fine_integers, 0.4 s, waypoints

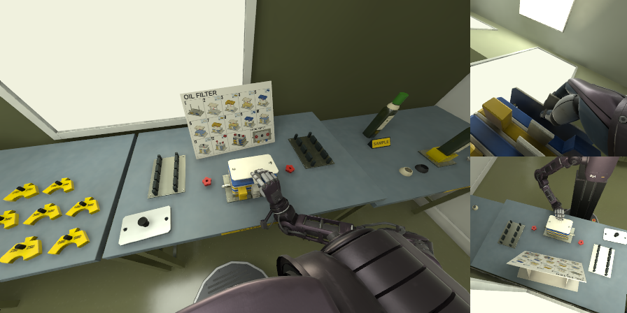R 384 -196 137, 97 23 -2, -1 13 99, 0, tips 12 34 104, 17 44 106, 1 43 104, -11 42 102, -24 40 91. Base. Head -20 50. Camera 122 -29 600, 60 -22 -77, -34 -94 0
38440,-19575,13714,9961,14407,12730,0,1194,3351,10406,1723,4416,10594,140,4251,10422,-1075,4175,10192,-2352,3963,9086,0,0,0,-3508,8730

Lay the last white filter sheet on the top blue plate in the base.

38486,-19609,13436,10216,14550,12729,0,1381,7158,7906,1532,1622,8896,403,3360,9922,-1049,4055,10149,-2249,3829,9022,1,-7,0,-3499,8730
